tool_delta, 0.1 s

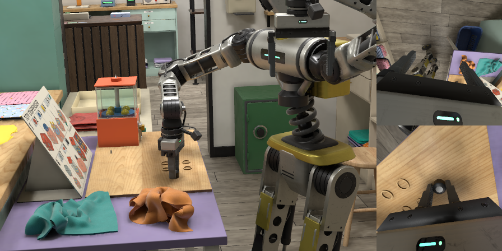R -68 672 1834, 0 100 0, -24 0 -97, 31. L 234 253 1307, 0 100 0, -100 0 7, 110. Base. Camera 697, -1 27 96, 100 4 0

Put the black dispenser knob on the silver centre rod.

R496495485500500501469 B500500500
